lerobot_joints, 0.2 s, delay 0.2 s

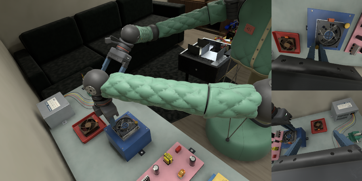R joints 73 31 -58 99 -133 74 37, 950 -53 226, 71 28 -64, 37 -93 0, 108. L joints 92 23 -86 61 -92 94 -129, 1011 146 136, 0 0 -100, -22 97 0, 12. Torso joints 545. Camera 991 620 670, -16 -74 -65, -93 34 -15
{"right_j1.pos": 72.7, "right_j2.pos": 31.0, "right_j3.pos": -57.8, "right_j4.pos": 98.9, "right_j5.pos": -133.1, "right_j6.pos": 73.6, "right_j7.pos": 36.9, "right_grip.pos": 98, "left_j1.pos": 91.7, "left_j2.pos": 23.3, "left_j3.pos": -85.6, "left_j4.pos": 61.3, "left_j5.pos": -91.6, "left_j6.pos": 94.5, "left_j7.pos": -129.2, "left_grip.pos": 11, "t1.pos": 545.2}

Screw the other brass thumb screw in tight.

{"right_j1.pos": 72.7, "right_j2.pos": 31.0, "right_j3.pos": -57.9, "right_j4.pos": 98.9, "right_j5.pos": -133.1, "right_j6.pos": 73.6, "right_j7.pos": 36.9, "right_grip.pos": 98, "left_j1.pos": 91.7, "left_j2.pos": 23.4, "left_j3.pos": -85.7, "left_j4.pos": 61.3, "left_j5.pos": -91.5, "left_j6.pos": 94.4, "left_j7.pos": -163.4, "left_grip.pos": 25, "t1.pos": 545.2}
